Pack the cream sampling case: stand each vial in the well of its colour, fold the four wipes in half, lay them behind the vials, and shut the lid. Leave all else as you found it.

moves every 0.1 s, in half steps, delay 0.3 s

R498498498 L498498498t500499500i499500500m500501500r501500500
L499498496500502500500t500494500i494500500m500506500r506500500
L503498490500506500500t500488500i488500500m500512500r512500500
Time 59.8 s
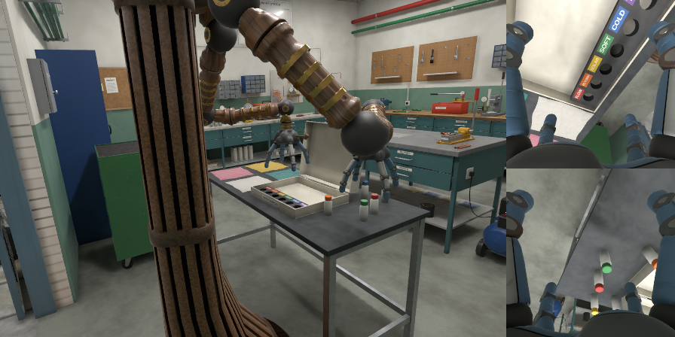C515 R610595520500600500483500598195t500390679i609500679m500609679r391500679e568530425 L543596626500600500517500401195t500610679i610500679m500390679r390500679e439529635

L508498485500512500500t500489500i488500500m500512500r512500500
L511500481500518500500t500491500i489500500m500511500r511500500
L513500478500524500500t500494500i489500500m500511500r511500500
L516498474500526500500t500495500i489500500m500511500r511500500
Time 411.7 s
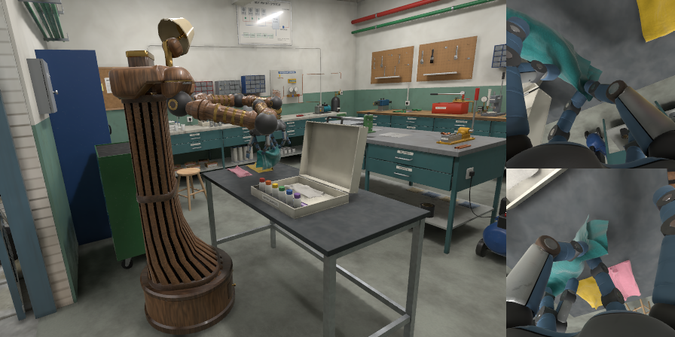C515 R511595703500600501427499568000t500482677i615500677m499502678r377499675e514540599 L538594740500600500427500568000t500500676i614501677m500481676r373500672e474519822

R525494431498472500500 L488498444500472500500i502498499
R530496434498472500500 L490500444500472500500e528500462
R532498436496470499500 L492500446502470500500
R536498437496470497500e477480452 L492500446502470500500
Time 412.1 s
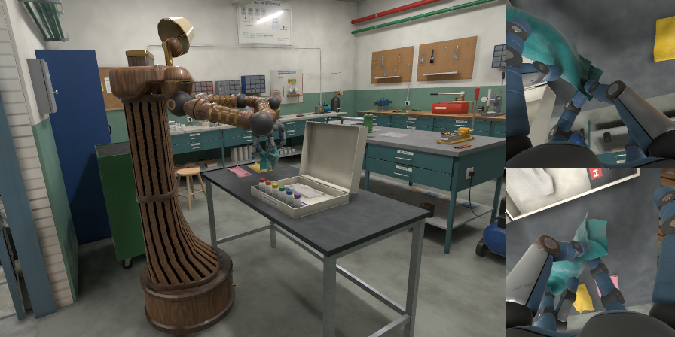C515 R515594686500600502415499553000t500482677i615500677m499502678r378498675e509538583 L534593727500600500414500551000t500500676i613502678m500481676r373500672e479520815

R539500439498470498500e476482456 L494502446502472500500
R541500439498468500500e476486458 L494502446502472500500
R543500440498468500500e479488466 L494502446500472500500
R545500442498468498500e479486466 L496502447500472500500
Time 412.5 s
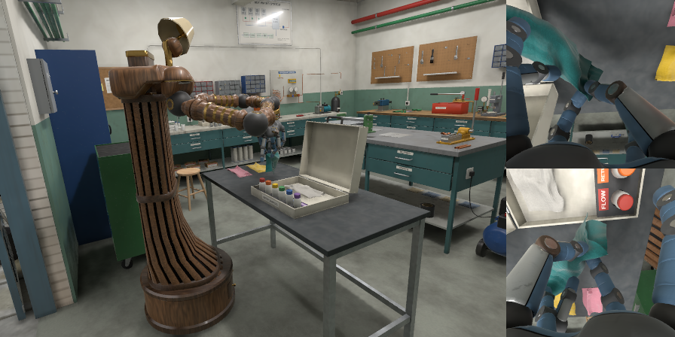C515 R522594671500600501406499534000t500482677i615500677m499502678r378498675e502535569 L532593715500600500405500532000t500500676i614501678m500481676r373500672e484521808

R547502444498468498500r494501496e480488471 L496502445500472500500
R549502445500470498500e482490475 L497502441500472500500
R549502445500470498500 L499504439500472500500
R547504442498472498500 L502506436500474500500
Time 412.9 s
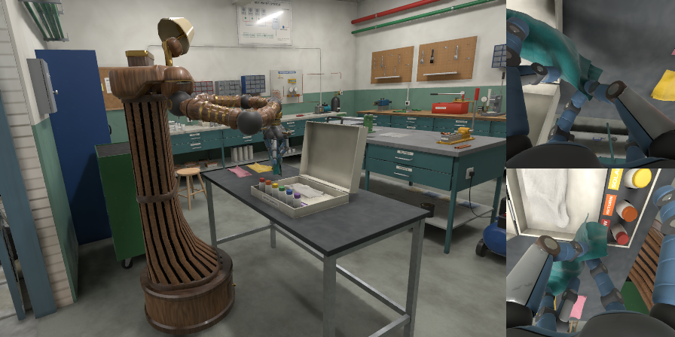C515 R532594658499600501401499511000t500482677i615500677m498501678r377499675e496532560 L532594703500600500401500511000t500500676i615500677m500482676r373500672e489522798

R545504444498474498500 L502506434500476500500e521508438
R543508442500476498500 L504510436500480500500e519508438
R541512441500478498500 L505516438498482498500e517510440
R537522443500480498500 L507524440498484498500
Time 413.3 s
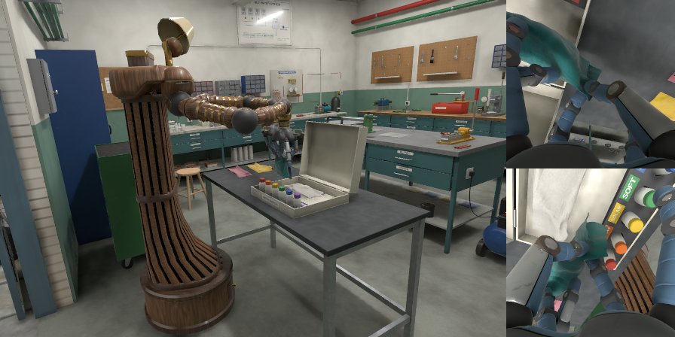C515 R543596645499600500401499488000t500482677i615500677m498501678r376500674e491530554 L532595689499600500401499490000t500500676i615500677m500482676r373500672e495523786

R532530448498484498500 L508530445498488498500
R527536454498488498500 L507534453500490500500
R522534461500492500500 L506532460500492500500
R514526472500494500500 L504524472498494498500
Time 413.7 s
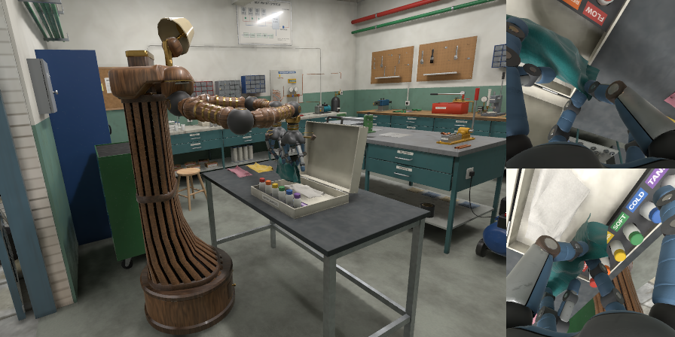C515 R552599631499600501404500470000t500482677i615500677m497501678r376500674e487530550 L533599675499600500403499475000t500500676i615500677m501482676r373500672e498525772

R509518483498496498500e500502500 L503516482e504504476
R503512492 L499510492e502502486
R500510498 L498510498
R498516502 L500516500
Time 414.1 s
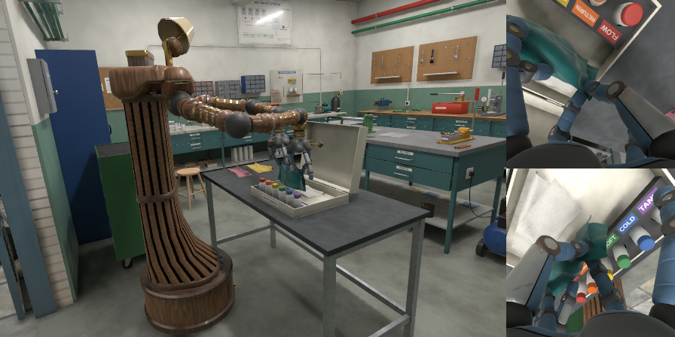C515 R558607622499600501407499463000t500482677i615500677m497501678r376500674e484534548 L536606665499600501405499469000t500500676i615500677m501482676r373500672e500530763

R498524502 L498524500
R498530500 L498532500
R500534498 L498534500
R500534500 L500534502
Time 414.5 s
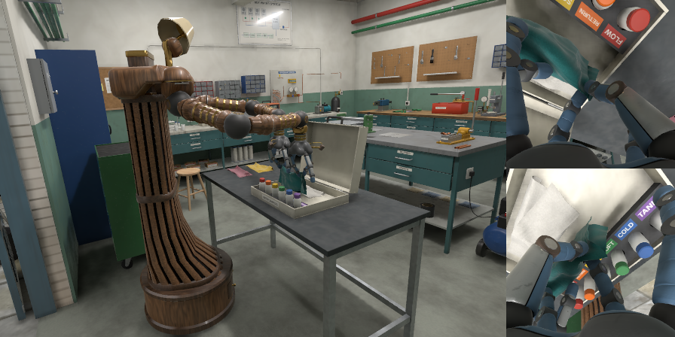C515 R559610621500600500407500463000t500482677i615500677m497501678r376500674e484534548 L536610664500600500405500469000t500500676i615500677m501482676r373500672e500531761

R501532504 L501534504e497516491
R507530509 L507532507e497514493
R513528510 L513528510e497516495
R516528513 L516528513e497516495
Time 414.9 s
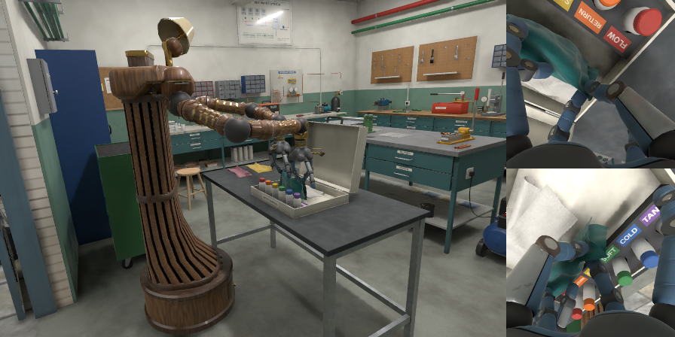C515 R559618620499600500407500463000t500482677i615500677m497501678r376500674e484539549 L536617663499600500405500469000t500500676i615500677m501482676r373500672e499535760

R518526515 L518526515e499512494
R520522515 L520522515
R522518515 L522520515
R524516516 L524516516
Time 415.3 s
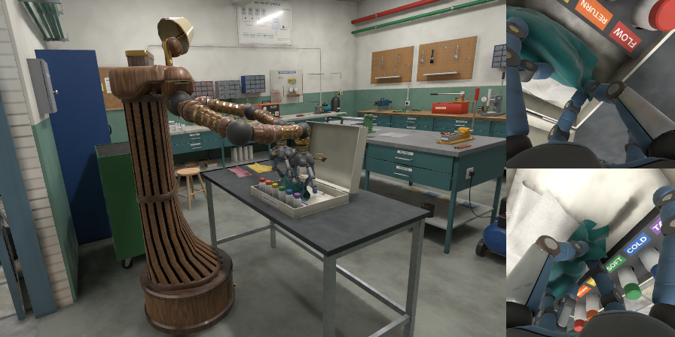C515 R563626623499600500407499463000t500482677i615500677m497501678r376500674e487543553 L540625665499600500405500469000t500500676i615500677m501482676r373500672e498539760

R526516518 L526516518
R526514516 L526514518
R526512518 L526514518
R528512518e525502534 L526512518
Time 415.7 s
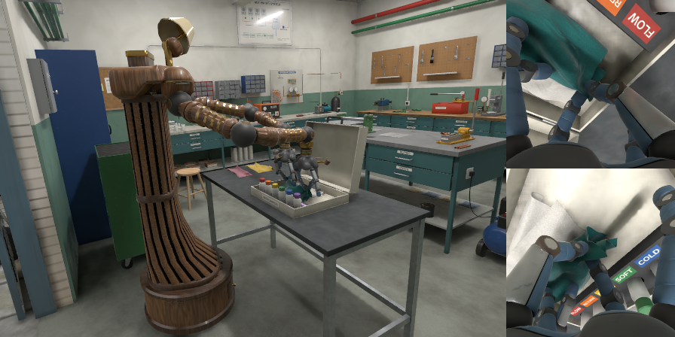C515 R568630625499600500407499463000t500482677i615500677m497501678r376500674e490545557 L545630668499600500405499469000t500500676i615500677m501482676r373500672e498540760

R528512518e525500534 L526512518
R524508516 L526510516
R520506515 L522508515
R516504513 L514504512
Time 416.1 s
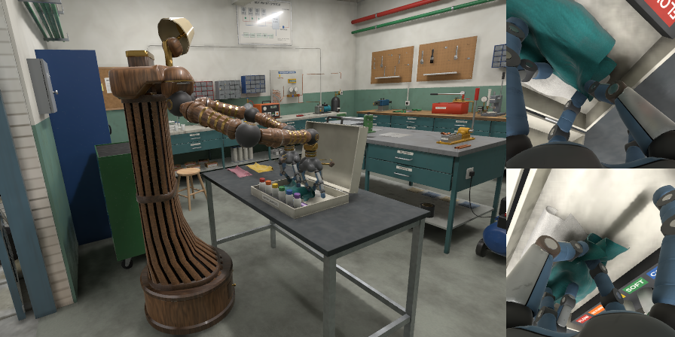C515 R575634629499600500407499463000t500482677i615500677m497501678r376500674e496546565 L552634672499600500405499469000t500500676i615500677m501482676r373500672e497542759

R511500508 L509502509
R503498505 L503498505e504494488
hold
hold
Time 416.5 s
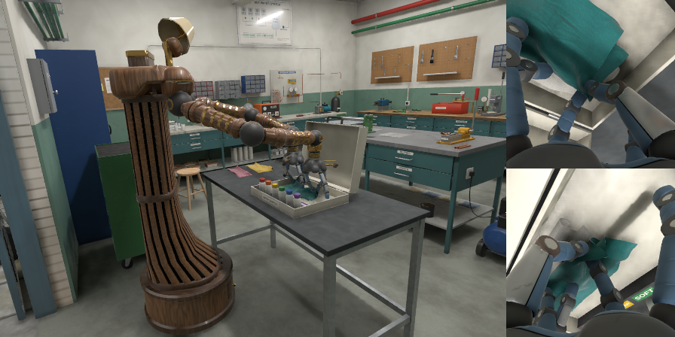C515 R579636632499600500407499463000t500482677i615500677m497501678r376500674e498546569 L556636675499600500405499469000t500500676i615500677m501482676r373500672e497543758

hold
hold
hold
R497496504 L497498504
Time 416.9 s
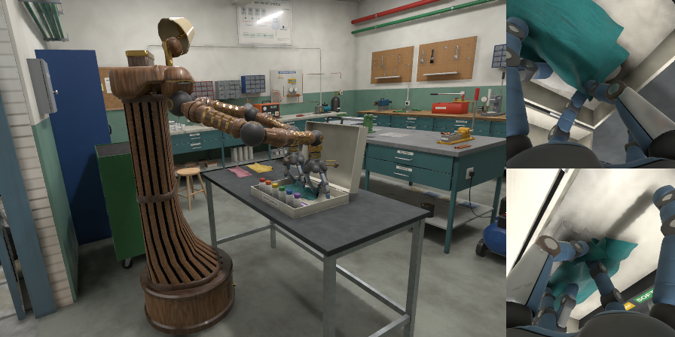C515 R580636632500600500407500463000t500482677i615500677m497501678r376500674e498546569 L557636675500600500405500469000t500500676i615500677m501482676r373500672e498542758

R497496506 L497498506
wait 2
R498498502
hold
Rt500515491i502500499m503477483 L498498502t500487491i502500499m499520488r496500498
